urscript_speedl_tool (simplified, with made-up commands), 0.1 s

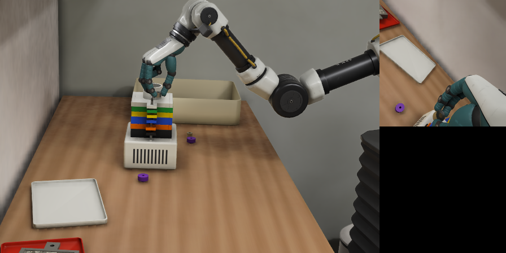R -61 400 1564, 0 100 0, -94 0 -35, 10, tips 15 35 124, 23 60 125, 6 59 124, -10 43 56, -22 42 51. Base. Camera 623, 1 30 95, 100 -5 0

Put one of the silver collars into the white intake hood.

speedl(in_tool([-0.080, 0.001, 0.040, -0.05, -0.05, 0.05]), a=5)
rq_move(255)
set_thumb([0.000, 0.000, 0.000])
set_index([0.000, 0.000, 0.000])
set_middle([0.000, 0.000, 0.000])
set_ring([0.000, 0.000, 0.000])
set_little([0.000, 0.000, 0.000])
set_base([0.000, 0.000, 0.00])
